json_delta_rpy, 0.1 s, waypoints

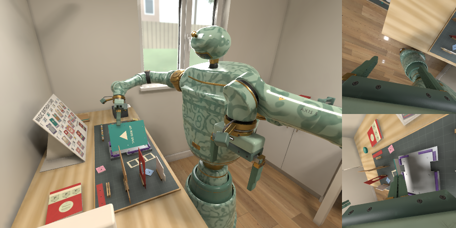R 448 -301 161, 29 56 -78, -13 -79 -61, 1. L 335 319 250, -1 0 -100, -1 -100 0, 110. Base. Camera 664 515 555, -52 -76 -39, -83 56 1

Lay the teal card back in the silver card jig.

{"right": {"position": {"x": -1.8, "y": -2.1, "z": -1.8}, "rotation": {"roll": 0.2, "pitch": 0.4, "yaw": -0.5}, "grip": 0.00}, "left": {"position": {"x": 0.6, "y": 0.2, "z": 0.3}, "rotation": {"roll": 0.2, "pitch": -0.5, "yaw": 0.4}}, "base": {"forward": -0.3, "left": -0.4, "turn_left": 0.0}}
